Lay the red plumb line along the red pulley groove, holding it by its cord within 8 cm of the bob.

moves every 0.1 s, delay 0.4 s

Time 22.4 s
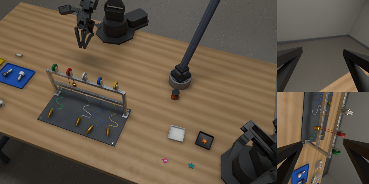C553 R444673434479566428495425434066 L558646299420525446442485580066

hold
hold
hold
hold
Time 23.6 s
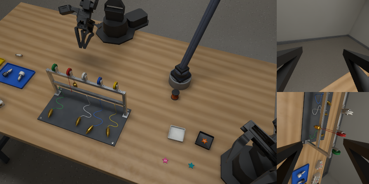C553 R444673434479566428495425433066 L558646299420525446442485580066

hold
hold
hold
hold
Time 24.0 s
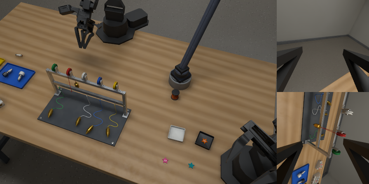C553 R444673434479566428495425433066 L558646299420525446442485580066

hold
hold
hold
hold
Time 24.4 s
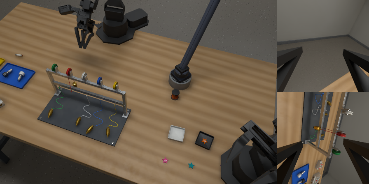C553 R444673434479566428495425433066 L558646299420525446442485580066

hold
hold
hold
hold
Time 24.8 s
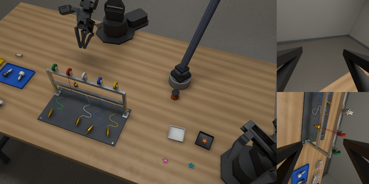C553 R444673434479566428495425433066 L558646299420525446442485580066

hold
hold
hold
hold
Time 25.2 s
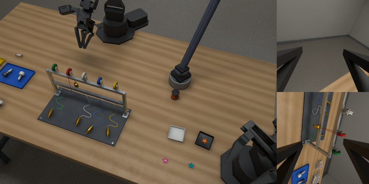C553 R444673434479566428495425433066 L558646299420525446442485580066

hold
hold
hold
hold
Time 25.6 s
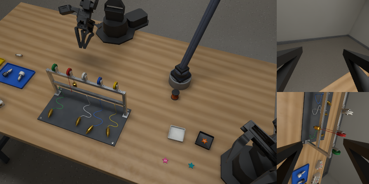C553 R444673434479566428495425433066 L558646299420525446442485580066

hold
hold
hold
hold
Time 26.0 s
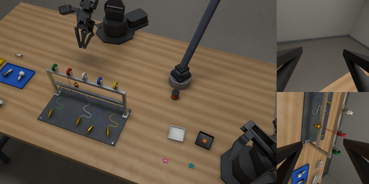C553 R444673434479566428495425433066 L558646299420525446442485580066

hold
hold
hold
hold
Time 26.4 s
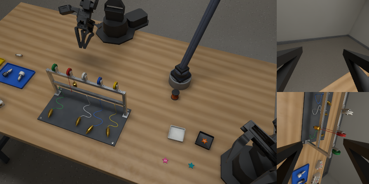C553 R444673434479566428495425433066 L558646299420525446442485580066

done
